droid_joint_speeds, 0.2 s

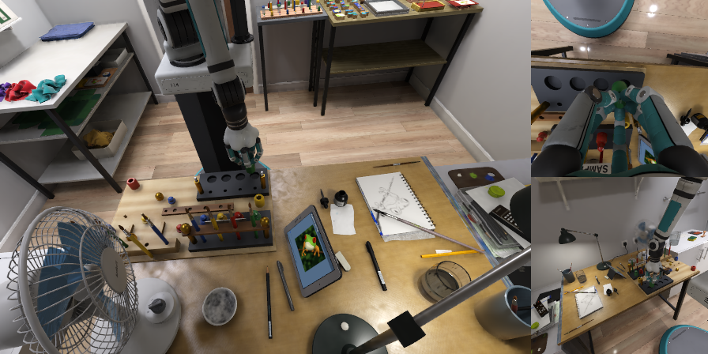R joints -25 25 132 10 22 -24, 398 178 100, -2 6 -100, 76 64 3, 11, tips 0 -13 145, 13 -4 146, 9 11 146, -8 11 146, -12 -4 146. Torso joints 699. Base. Camera 964 244 668, -65 -2 -76, 6 100 -7

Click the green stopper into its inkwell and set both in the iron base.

[-0.10, 0.18, -0.12, 0.04, -0.06, -0.04, 1.00, 0.000, 0.000, 0.000, 0.000, 0.000, 0.000, 0.000, 0.000, 0.000, 0.000, 0.000, 0.000, 0.000, 0.000, 0.000, 0.000, 0.000, 0.000, 0.00]
